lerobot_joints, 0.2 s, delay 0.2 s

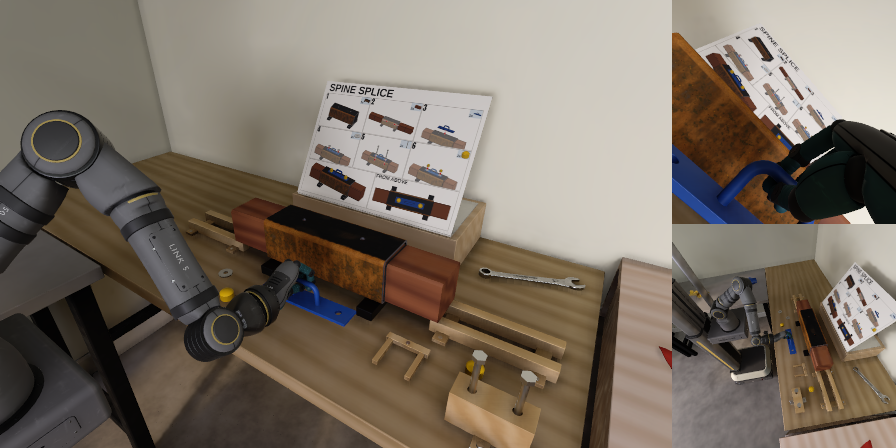R joints 2 49 -50 122 -36 -87 40, 490 -237 906, 72 0 -70, 70 -1 72, 0, tips 12 41 102, 19 43 104, 3 37 103. Torso joints 510. Base. Camera 57 -613 1348, 72 50 -48, 57 -82 -2
{"j1.pos": 1.8, "j2.pos": 48.7, "j3.pos": -49.7, "j4.pos": 121.8, "j5.pos": -36.0, "j6.pos": -87.4, "j7.pos": 40.5, "grip.pos": 0, "thumb_x.pos": 11.9, "thumb_y.pos": 40.9, "thumb_z.pos": 102.1, "index_x.pos": 18.8, "index_y.pos": 43.0, "index_z.pos": 104.2, "middle_x.pos": 2.7, "middle_y.pos": 37.3, "middle_z.pos": 102.8, "t1.pos": 509.8, "forward.pos": 0.0, "left.pos": 0.0, "turn_left.pos": 0.0}

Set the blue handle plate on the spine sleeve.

{"j1.pos": -10.0, "j2.pos": 33.0, "j3.pos": -59.1, "j4.pos": 121.9, "j5.pos": -42.5, "j6.pos": -71.3, "j7.pos": 47.0, "grip.pos": 0, "thumb_x.pos": 17.2, "thumb_y.pos": 65.4, "thumb_z.pos": 87.2, "index_x.pos": 15.7, "index_y.pos": 26.1, "index_z.pos": 95.1, "middle_x.pos": 4.6, "middle_y.pos": 31.6, "middle_z.pos": 99.0, "t1.pos": 509.6, "forward.pos": -0.1, "left.pos": 0.0, "turn_left.pos": 0.0}
